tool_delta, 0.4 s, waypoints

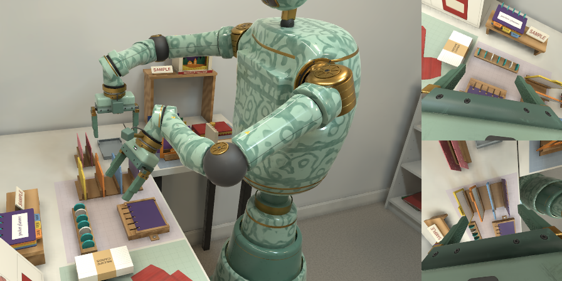R -254 554 1139, 0 100 0, 92 0 40, 110. L -199 595 906, -53 79 -31, -54 -4 84, 110. Base. Camera 1546, 3 44 90, 100 -8 0

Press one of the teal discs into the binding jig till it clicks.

R500500500501499500500 L481523495491504516500 B500500500
